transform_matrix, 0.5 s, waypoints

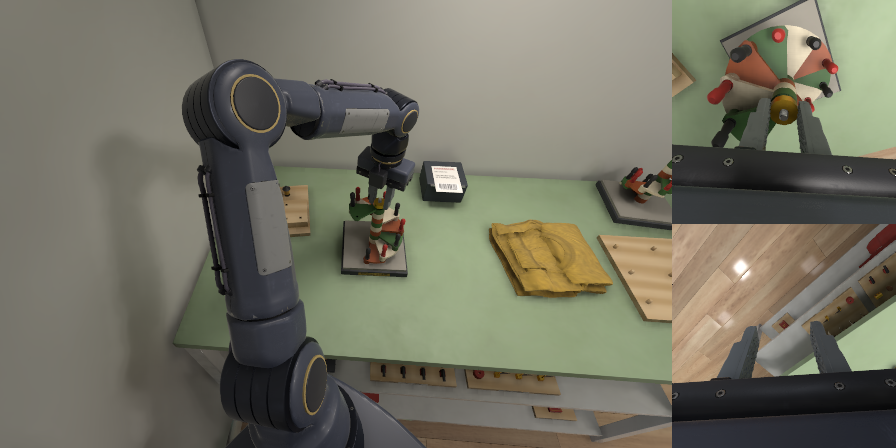R 406 -321 240, 0 0 -100, -6 100 0, 50. L 477 359 192, 0 1 -100, 24 -97 -1, 26. Base. Head 45 49. Camera 28 55 729, 46 46 -76, 70 -71 0
right matrix: -0.998 -0.059 -0.003 0.406 -0.059 0.998 0.002 -0.321 0.003 0.002 -1.000 0.240; gripper: 0.050
left matrix: 0.971 0.239 -0.002 0.477 0.239 -0.971 0.008 0.359 0.000 -0.008 -1.000 0.192; gripper: 0.026
base: 0.000 0.000 0.000
head: 0.781 0.859

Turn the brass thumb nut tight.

right matrix: -0.998 -0.059 -0.004 0.406 -0.059 0.998 0.003 -0.321 0.003 0.003 -1.000 0.240
left matrix: 0.478 0.878 -0.002 0.477 0.878 -0.478 0.002 0.358 0.001 -0.002 -1.000 0.192; gripper: 0.041
